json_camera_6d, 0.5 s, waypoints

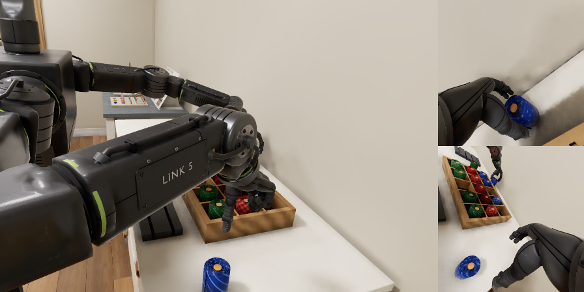R 40 122 507, -9 93 37, 63 -23 74, 74, tips 12 -4 105, 20 82 105, 6 83 105, -8 34 55, -18 33 50. L 128 22 1134, -9 93 36, -90 8 -44, 66, tips 13 0 105, 20 -78 106, 5 -79 106, -8 -34 56, -18 -32 50. Base. Camera 488, 9 -93 -36
{"right": {"position": [0.040, 0.122, 0.507], "rotation": [-0.774, -0.293, 0.561, 0.627, -0.234, 0.743], "gripper": 0.074, "thumb": [0.012, -0.004, 0.105], "index": [0.020, 0.082, 0.105], "middle": [0.006, 0.083, 0.105], "ring": [-0.008, 0.034, 0.055], "little": [-0.018, 0.033, 0.050]}, "left": {"position": [0.128, 0.022, 1.134], "rotation": [0.436, 0.363, -0.824, -0.895, 0.083, -0.437], "gripper": 0.066, "thumb": [0.013, 0.000, 0.105], "index": [0.020, -0.078, 0.106], "middle": [0.005, -0.079, 0.106], "ring": [-0.008, -0.034, 0.056], "little": [-0.018, -0.032, 0.050]}, "base": [0.000, 0.000, 0.000]}

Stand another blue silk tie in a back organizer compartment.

{"right": {"position": [0.041, 0.121, 0.507], "rotation": [-0.778, -0.298, 0.553, 0.621, -0.233, 0.748], "gripper": 0.074, "thumb": [0.012, -0.004, 0.104], "index": [0.020, 0.082, 0.106], "middle": [0.006, 0.083, 0.105], "ring": [-0.008, 0.034, 0.054], "little": [-0.018, 0.033, 0.050]}, "left": {"position": [0.127, 0.027, 1.136], "rotation": [0.436, 0.363, -0.823, -0.896, 0.085, -0.436], "gripper": 0.058, "thumb": [0.013, -0.004, 0.104], "index": [0.020, -0.073, 0.106], "middle": [0.005, -0.073, 0.106], "ring": [-0.008, -0.034, 0.055], "little": [-0.018, -0.032, 0.050]}, "base": [0.000, 0.000, 0.000]}
